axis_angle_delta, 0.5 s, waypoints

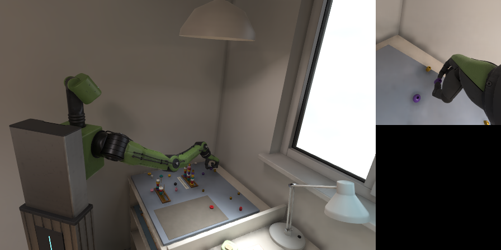R 648 -539 826, 2 -2 -100, 62 -78 3, 3, tips 18 33 106, 19 59 108, 7 44 67, -10 41 60. Base. Camera -731 -674 1624, 92 22 -33, 25 -97 7

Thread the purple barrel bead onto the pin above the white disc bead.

position: 0.0 0.0 5.6; rotation: 0.93 0.18 0.32 0.1; gripper: 0.0; thumb: -0.1 0.1 -0.1; index: 0.0 -0.3 -0.2; middle: 0.0 0.0 0.0; ring: 0.0 0.0 0.0
